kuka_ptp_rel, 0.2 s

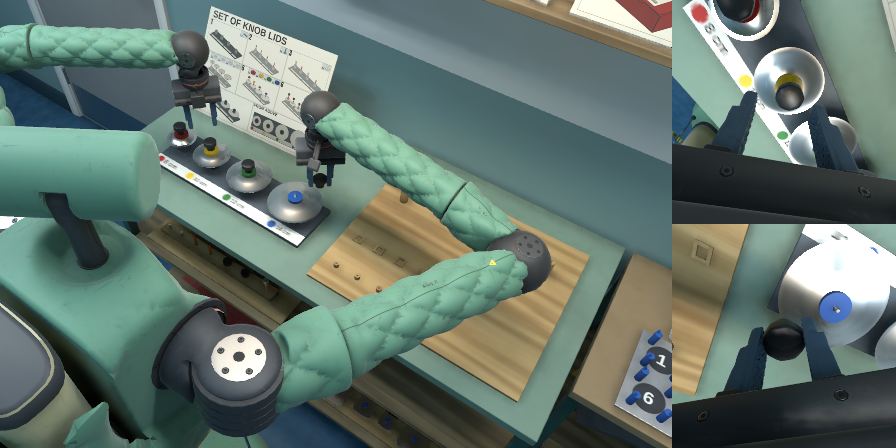R joints 85 31 -81 118 89 -98 -132, 626 4 142, 0 -1 -100, -63 78 -1, 33. L joints 102 71 -98 127 95 -91 104, 600 353 162, 0 0 -100, 75 -66 0, 49. Torso joints 597. Base. Camera -149 -532 1124, 54 34 -77, 57 -82 4

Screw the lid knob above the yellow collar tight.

R: PTP_REL {A1 -0.19, A2 -3.32, A3 -0.78, A4 -0.02, A5 -0.62, A6 0.37, A7 -11.51}
R: GRIP(31.0)
L: PTP_REL {A1 -0.17, A2 -0.74, A3 -0.44, A4 0.24, A5 -0.29, A6 0.53, A7 20.35}
SET_torso({t1 1.9})
